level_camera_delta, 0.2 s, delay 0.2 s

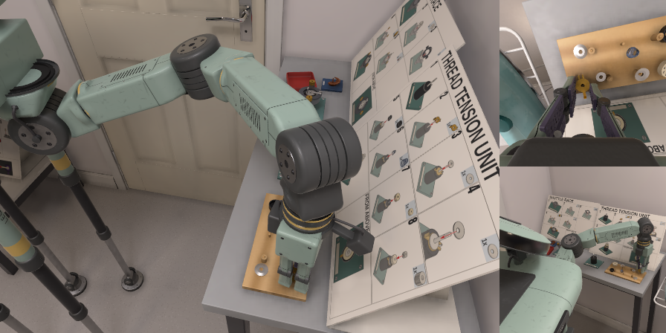R 65 484 259, 0 100 0, 41 0 91, 24. Camera 529, -1 70 71, 100 2 0

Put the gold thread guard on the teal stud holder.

R502449514500519500494
